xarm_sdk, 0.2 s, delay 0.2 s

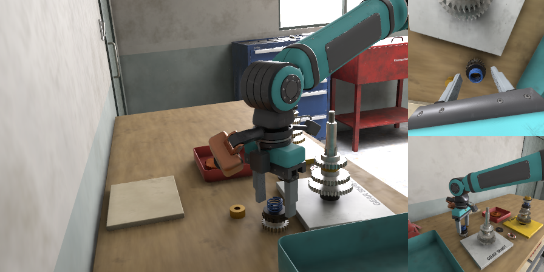R 570 541 51, 0 0 -100, -73 69 0, 67. Camera 554 1173 402, 21 -93 -32, -98 -19 -8
arm.set_servo_cartesian([569.6, 541.2, 50.9, 179.9, -0.1, -133.5])
arm.set_gripper_position(515)

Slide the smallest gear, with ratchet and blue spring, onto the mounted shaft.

arm.set_servo_cartesian([569.9, 541.4, 17.6, 179.9, -0.1, -134.0])
